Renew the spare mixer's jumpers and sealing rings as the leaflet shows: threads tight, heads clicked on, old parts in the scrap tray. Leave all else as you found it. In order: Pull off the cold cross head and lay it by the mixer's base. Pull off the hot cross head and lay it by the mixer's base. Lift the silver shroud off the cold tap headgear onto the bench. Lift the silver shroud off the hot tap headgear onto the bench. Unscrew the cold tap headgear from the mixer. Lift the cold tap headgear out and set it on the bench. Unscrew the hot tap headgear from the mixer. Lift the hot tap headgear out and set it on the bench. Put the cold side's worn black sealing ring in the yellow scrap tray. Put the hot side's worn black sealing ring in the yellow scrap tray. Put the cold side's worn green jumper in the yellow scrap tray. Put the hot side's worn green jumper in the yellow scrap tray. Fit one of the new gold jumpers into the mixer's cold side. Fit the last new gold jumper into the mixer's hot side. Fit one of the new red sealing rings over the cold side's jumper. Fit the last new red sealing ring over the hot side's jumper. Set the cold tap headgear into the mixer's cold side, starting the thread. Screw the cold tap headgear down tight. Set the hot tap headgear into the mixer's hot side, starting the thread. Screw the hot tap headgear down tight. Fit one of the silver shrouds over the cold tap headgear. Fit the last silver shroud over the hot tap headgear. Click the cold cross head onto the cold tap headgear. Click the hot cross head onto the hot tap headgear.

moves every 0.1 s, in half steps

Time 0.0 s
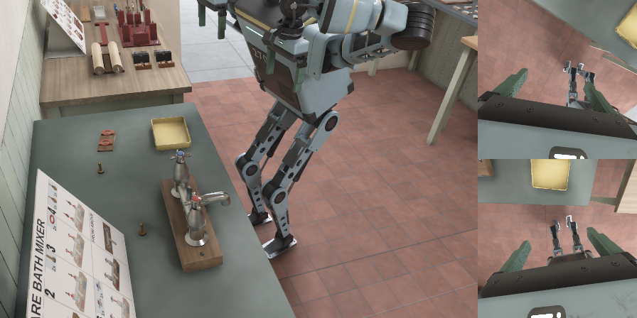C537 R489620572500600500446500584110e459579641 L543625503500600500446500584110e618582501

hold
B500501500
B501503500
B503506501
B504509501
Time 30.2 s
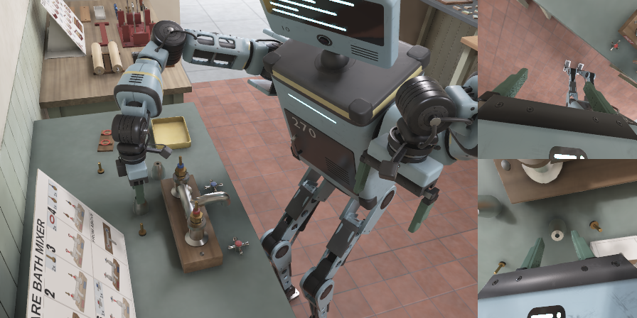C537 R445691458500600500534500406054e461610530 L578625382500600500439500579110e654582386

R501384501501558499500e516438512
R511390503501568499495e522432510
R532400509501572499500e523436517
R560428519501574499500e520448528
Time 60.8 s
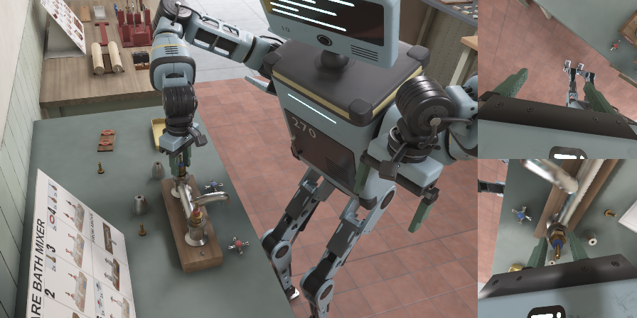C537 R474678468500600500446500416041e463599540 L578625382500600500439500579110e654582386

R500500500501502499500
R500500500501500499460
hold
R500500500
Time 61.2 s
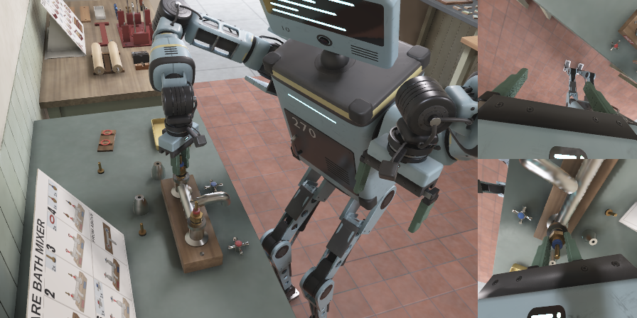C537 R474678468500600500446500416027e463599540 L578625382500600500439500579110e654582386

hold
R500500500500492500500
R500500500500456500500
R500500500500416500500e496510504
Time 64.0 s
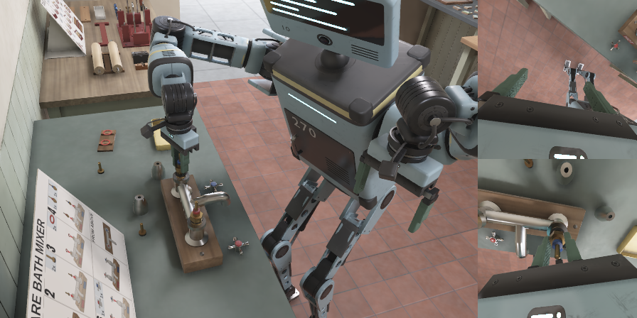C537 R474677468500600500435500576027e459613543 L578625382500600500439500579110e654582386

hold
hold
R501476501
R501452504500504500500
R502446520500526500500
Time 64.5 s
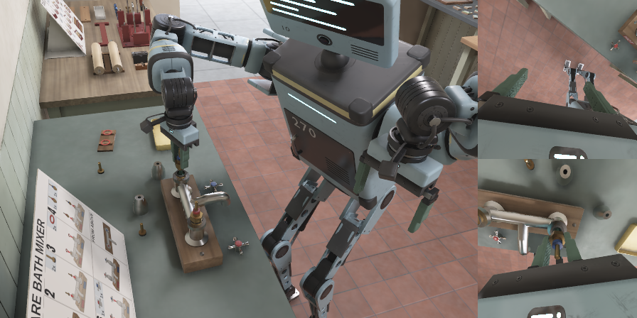C537 R474672468500600500436500577027e460611544 L578625382500600500439500579110e654582386

R499458538501552499500e508474539
R500492548501566499500e506486549
R501528552500572500500
R501542550500574500500
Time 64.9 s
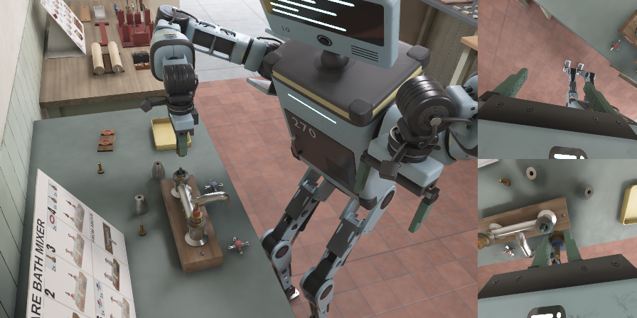C537 R474669478500600500477500597027e461609554 L578625382500600500439500579110e654582386

R500544545500574500500
R500540543500574500500e505512539
R500538543500574500500
R500538543500576500500
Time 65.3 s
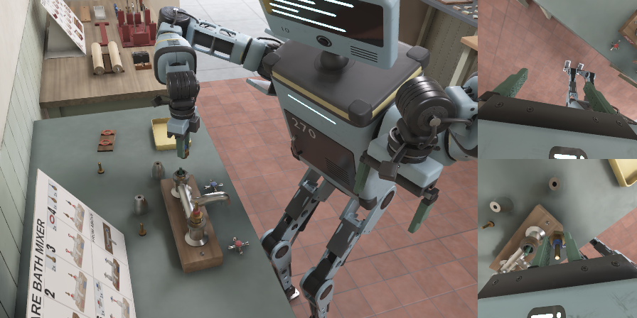C537 R474679487500600500533500594027e461613563 L578625382500600500439500579110e654583386

R500540543500574500500
R500540543501574499500
R500542543500574500500e509520540
R500550540500574500500e511522536
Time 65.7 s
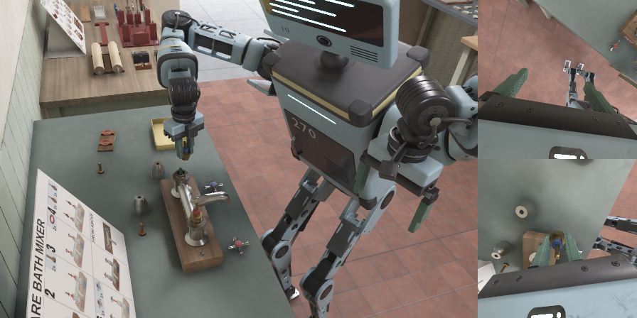C537 R474688497500600500579500562027e463618572 L578625382500600500439500579110e654582386

R501558534500572500500e507526526
R500562524500562500500e503526516
R499558514500548500500
R500546506500530500500
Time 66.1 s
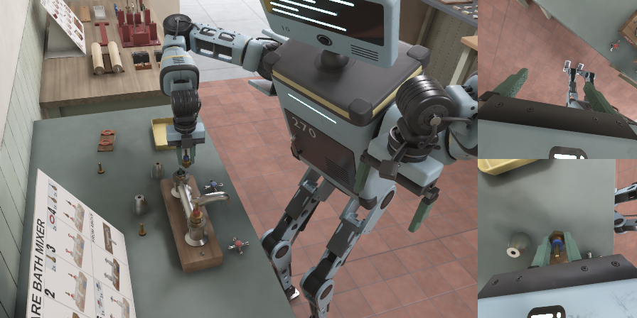C537 R474701503500600500598500519027e464623576 L578625382500600500439500579110e654582386

R501530501500514500500
R500514500
hold
hold
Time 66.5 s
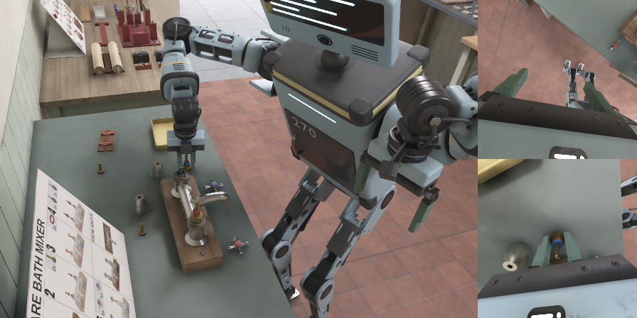C537 R474705503500600500599500513027e463625575 L578625382500600500439500579110e654582386

hold
R500500500500500500518
hold
hold
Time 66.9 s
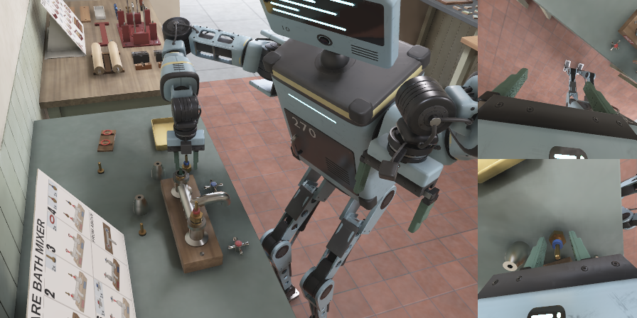C537 R474705503500600500599500513045e463625575 L578625382500600500439500579110e654582386

hold
R500482500
R500450500
R500420500500506500500
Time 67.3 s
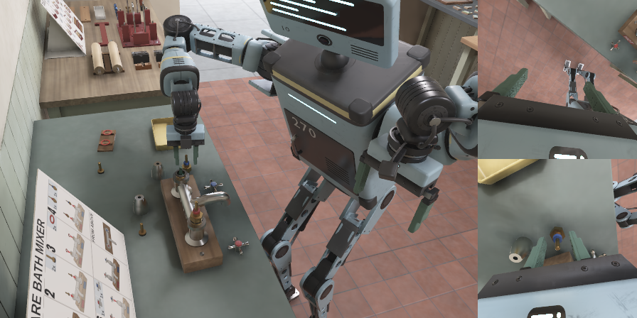C537 R474698503500600500599500512045e464624576 L578625382500600500439500579110e654582386

R500398500500514500500e510460515 Le501500501
R501388501500528500500e512458511
R501386501500546500500e512460508
R502392490501560499500e505458490
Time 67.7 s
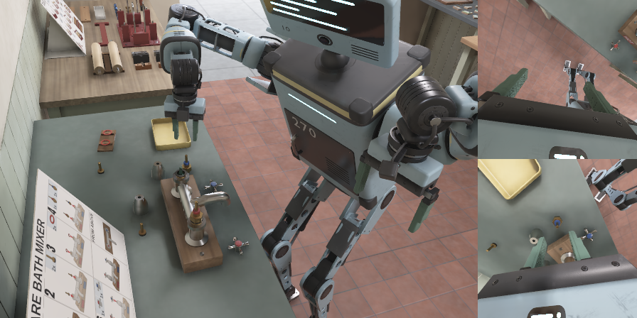C537 R474674503500600499599500485045e467615580 L578625382500600500439500579110e654582386

R504400472501570499500e499448469
R509422447500572500500
R513456424501572499500
R515482412501572499500
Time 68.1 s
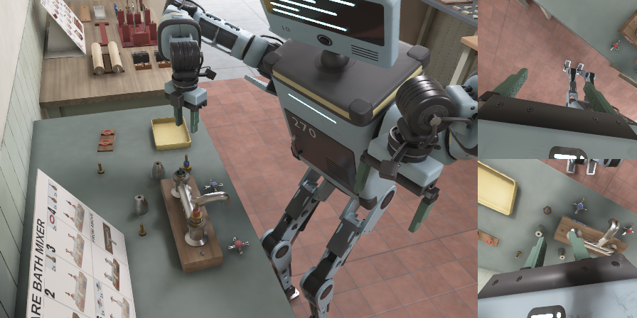C537 R477659489500600500577500436045e465605568 L578625382500600500439500579110e654582386

R515494406500574500500e492460403
R515500409500574500500e500460406
R517500410500574500500e504468405
R517500410499574501500
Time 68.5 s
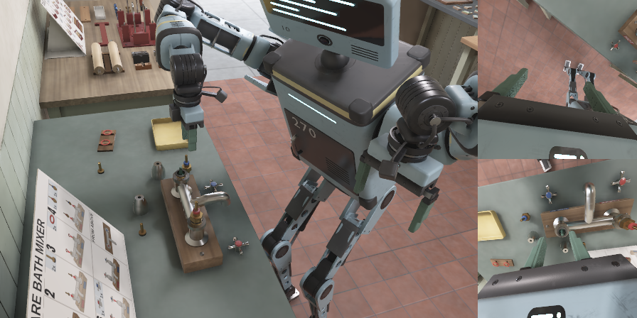C537 R480659469500600501531501405045e464596547 L578625382500600499439500579110e654582386

R514500407499574501500
R515500406500574500500
R517500402499574499500
R519500398499572499500
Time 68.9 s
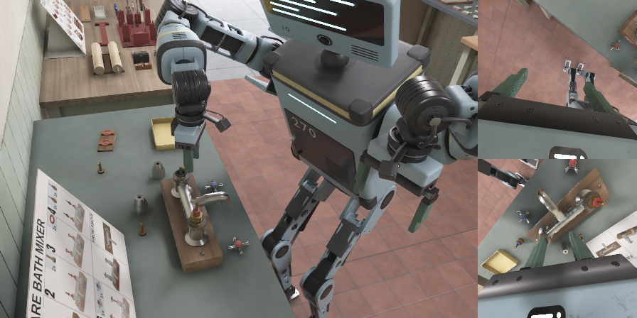C537 R483659448501600500474501403045e468593525 L578625382500600500439500579110e654582386

R517500396500566500500
R516502403500558500500e544496408
R513504416499546501500
R511510437499532501500
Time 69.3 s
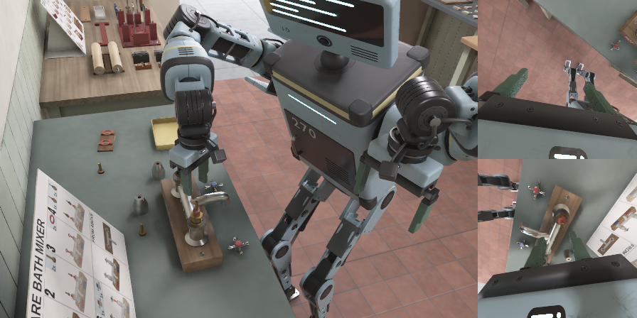C537 R487660428500600500438500421045e477593505 L578625382500600500439500579110e654582386

R505524463499522501500
R501526486500512500500
R500512494500504500500
hold
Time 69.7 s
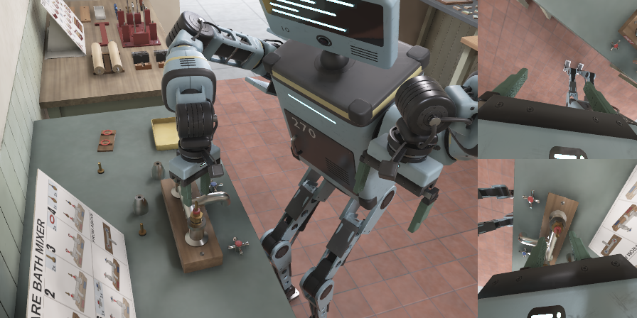C537 R487664424500600501432501426045e480595500 L578625382500600500439500579110e654582386

R500500500
hold
hold
hold
R499500501
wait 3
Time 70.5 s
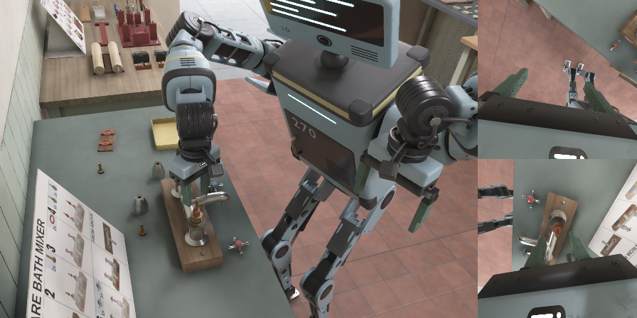C537 R487664424500600500433500426045e479595500 L578625382500600500439500579110e654582386

R500524500
R501548501500498500500
R501558501
R500554500500498500500
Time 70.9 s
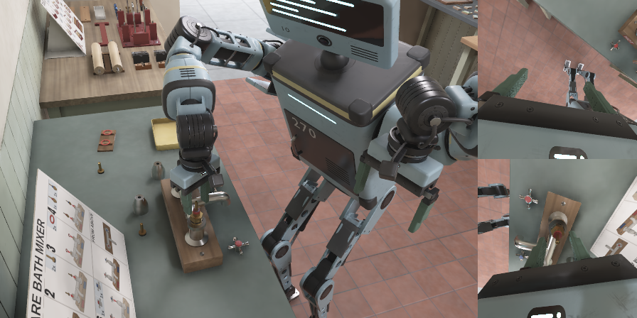C537 R487672425500600500433500426045e478599499 L578625382500600500439500579110e654582386

R500546500
R500534500
R500516500
R500504500
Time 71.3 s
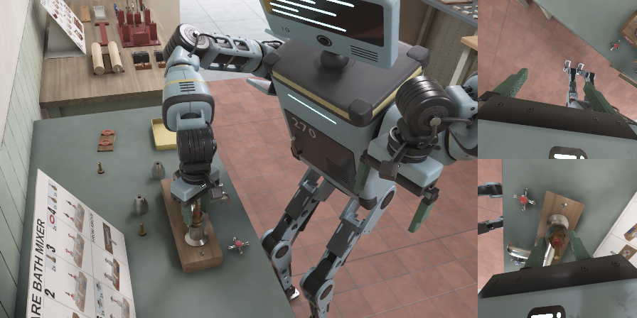C537 R487680425500600501434500425045e477602498 L578625382500600500439500579110e654582386

R500500500
R500500500499500499460
R500500500499500499460
R500500500500500500460
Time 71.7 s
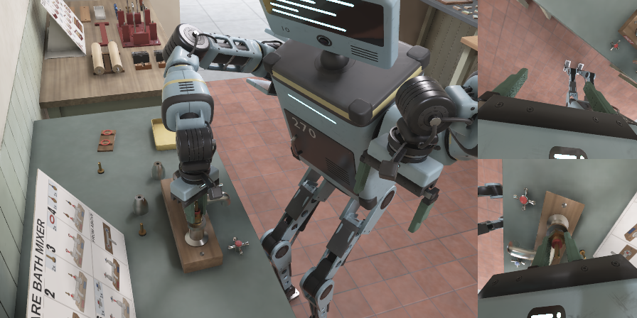C537 R487680425501600500434500425027e477602498 L578625382500600500439500579110e654582386

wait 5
R501500499
hold
hold
R501500499500454500500
R501500499499408501500
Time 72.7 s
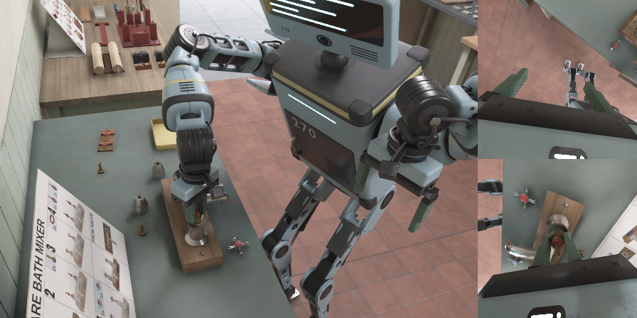C537 R487680425500600500444500417027e477603498 L578625382500600500439500579110e654582386

R501500499497390500500
R499500499499390499500
R499500499499392499500e494514500
R499500499497392500500
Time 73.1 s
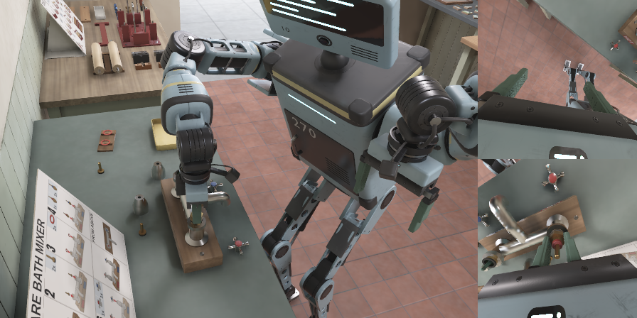C537 R487680425500600501523501403026e475607498 L578625382500600500439500579110e654582386

R499500499497390500500
R499500499497392500500
R499500499499394499500
R499500499499392499500
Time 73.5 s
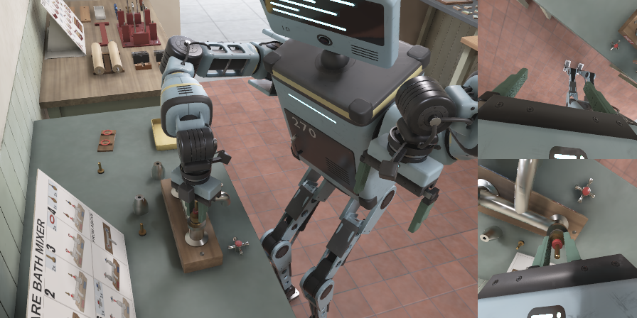C537 R487679425500600501587501451026e473611499 L578625382500600500439500579110e654582386

R499500499499392499500
R499500499499392499500e496510504
R499500499497390497500
R499500499497390497500
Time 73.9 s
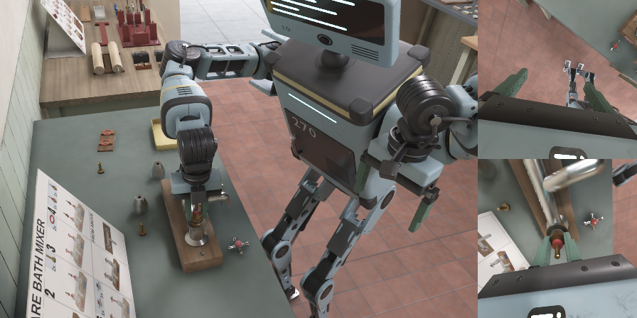C537 R487679425499600501595500531026e473614499 L578625382500600500439500579110e654582386

R499500499499392499500
R499500499499392499500
R499498499499392499500e497506503
R499498499499392499500
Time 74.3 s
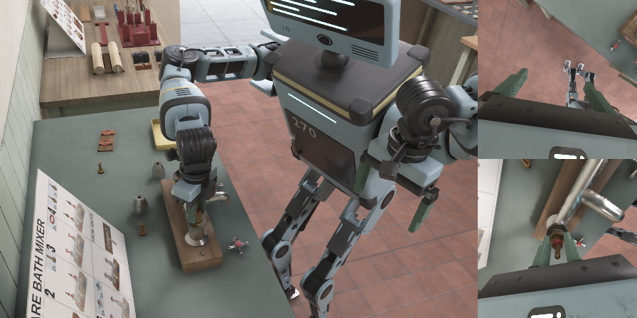C537 R487679425500600500541500591026e472616500 L578625382500600500439500579110e654582386

R499498499500392500500
R499498499500390500500
R499498499497390500500
R499498499497392500500e499502501
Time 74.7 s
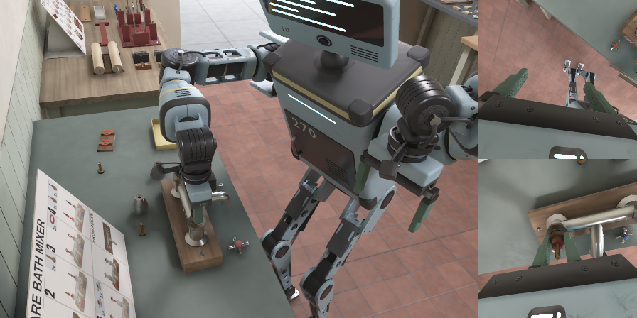C537 R487679425500600500461499592026e471619500 L578625382500600500439500579110e654582386

R499498499499392499500
R499498499499392499500
R499498499497392500500
R499498499497398500500
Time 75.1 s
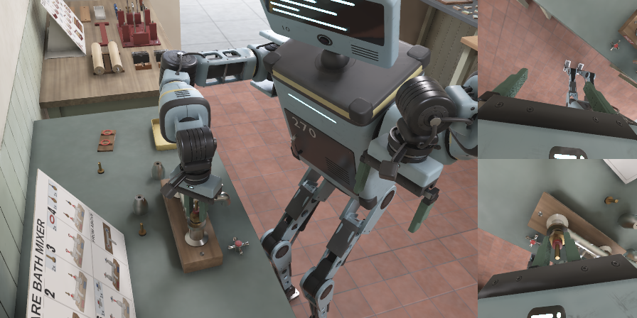C537 R487679425500600500406500534026e471620500 L578625382500600500439500579110e654582386

R499498499499436499500
hold
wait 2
R500500500500500500500
hold
